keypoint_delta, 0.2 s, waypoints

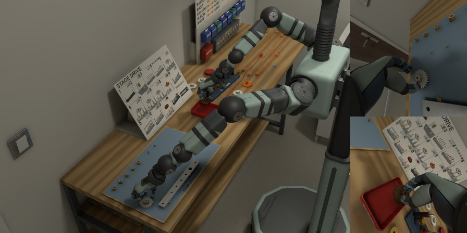R 75 1115 1557, 0 100 0, -97 0 24, 14, tips 12 25 104, 20 51 105, 5 53 105, -9 36 47. L -189 1156 990, 0 100 0, 100 0 5, 40, tips 12 -13 104, 20 -65 105, 5 -66 105, -9 -34 55. Base. Camera 1203, -4 62 79, 100 7 0

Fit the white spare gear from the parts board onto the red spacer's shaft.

R499537499486499503513499497t502518494i498491496m500492496r500500500 L499500501505500501496500500t500500500i500500500m500500500r500500500 B500500500
